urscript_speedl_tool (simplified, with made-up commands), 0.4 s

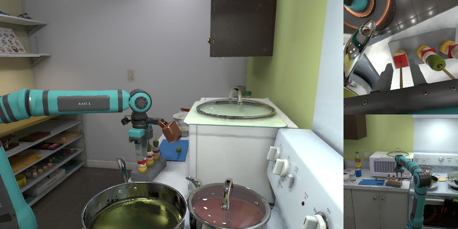R -125 387 923, 0 100 0, 36 0 93, 36. Base. Camera 491, 0 23 97, 100 2 0

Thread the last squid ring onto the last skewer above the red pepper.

speedl(in_tool([0.003, 0.033, -0.180, 0.00, -0.05, 0.00]), a=5)
rq_move(172)
set_base([0.000, 0.000, 0.000])
